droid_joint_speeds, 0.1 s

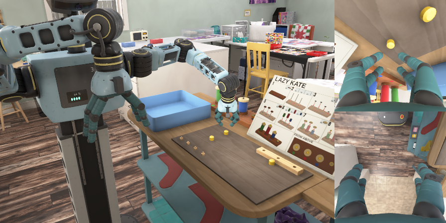R joints 120 13 -101 68 118 -98 -36, 508 -43 1154, 0 0 -100, 0 100 0, 112, tips 19 -66 131, 19 66 131, -19 66 131, -19 -66 131. L joints 79 113 -100 112 71 -86 50, 215 588 889, -27 25 -93, -68 -73 0, 30, tips 18 23 131, 19 -23 131, -19 -23 131, -19 24 131. Torso joints 703. Base. Camera 1049 -229 1408, -80 48 -37, 53 85 -5

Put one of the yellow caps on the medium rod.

[0.00, -0.01, 0.00, -0.01, 0.00, 0.00, 0.00, 0.00, 0.000, 0.000, 0.000, 0.000, 0.000, 0.000, 0.000, 0.000, 0.000, 0.000, 0.000, 0.000, -0.08, -0.13, -0.22, -0.14, -0.06, 0.28, 0.08, 0.73, 0.000, 0.000, 0.000, 0.000, 0.000, 0.000, 0.000, 0.000, 0.000, 0.000, 0.000, 0.000, 0.000, 0.000, 0.000, 0.00]
